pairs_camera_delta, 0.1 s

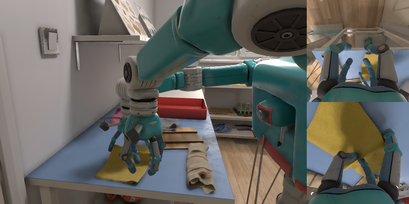R -74 167 714, 0 97 24, 27 -23 94, 0, tips 0 -6 120, 76 0 122, 0 8 121, -75 0 122. L -22 145 495, -1 97 24, -82 13 -55, 44, tips 0 29 123, 29 0 123, 0 -29 123, -28 0 123. Base. Camera 371, 0 -97 -24

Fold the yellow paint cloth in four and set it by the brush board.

R: position x=+1 y=-8 z=-2 grip=-1 thumb thumb_x=+0 thumb_y=+15 thumb_z=-11 index index_x=+0 index_y=+0 index_z=+0 middle middle_x=+0 middle_y=-24 middle_z=-19 ring ring_x=+0 ring_y=+0 ring_z=+0 | L: position x=+0 y=+0 z=+0 grip=+1 index index_x=+0 index_y=+0 index_z=+0 middle middle_x=+0 middle_y=+0 middle_z=+0 ring ring_x=+0 ring_y=+0 ring_z=+0 | base forward=+0 left=+0 turn_left=+0.0
